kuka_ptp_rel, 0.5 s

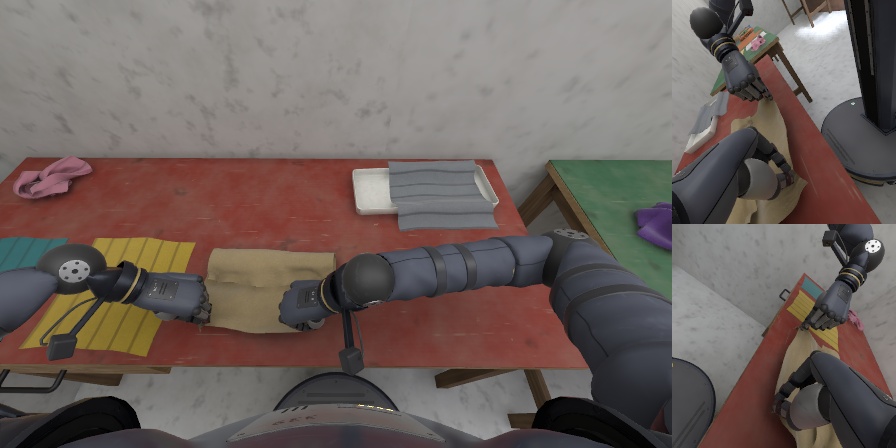R joints 56 26 -92 128 47 -60 17, 269 61 860, -2 0 -100, 6 100 0, 0, tips 15 38 124, 17 49 125, 6 45 63, -10 43 56, -22 41 51. L joints -31 76 5 129 98 -58 -64, 282 273 860, -3 0 -100, -4 100 0, 0, tips 15 -43 124, 16 -57 125, 7 -44 64, -9 -41 57, -21 -40 51. Torso joints 705. Base. Head 0 54. Camera 123 0 1408, 58 0 -81, 0 -100 0

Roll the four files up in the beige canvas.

R: PTP_REL {A1 5.98, A2 0.63, A3 4.89, A4 -2.87, A5 14.78, A6 -0.04, A7 -4.69}
L: PTP_REL {A1 23.31, A2 -0.64, A3 -12.79, A4 -3.37, A5 5.15, A6 -10.30, A7 5.63}
L: GRIP(0.6)
L: SET_middle({middle_x 0.0, middle_y -1.1, middle_z -0.3})
L: SET_ring({ring_x -0.6, ring_y -2.0, ring_z -1.4})
